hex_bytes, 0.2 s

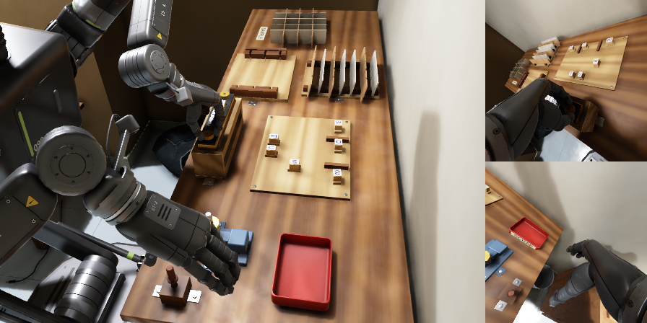R -101 487 347, 0 100 0, 98 0 -19, 96, tips 15 -12 123, 21 106 124, 4 106 125, -13 107 122, -28 104 102. L -111 563 752, 0 100 0, -79 0 -61, 16, tips 15 -30 124, 24 -61 125, 5 -61 125, -10 -42 56, -22 -42 51. Base. Camera 1480, -4 66 75, 100 6 0

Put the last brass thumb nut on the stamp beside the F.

8008008008008008000008008008008008008008008008008008008008008008008007FF805802801D4FFCF800800800800800800800800800800800800800800800800800800
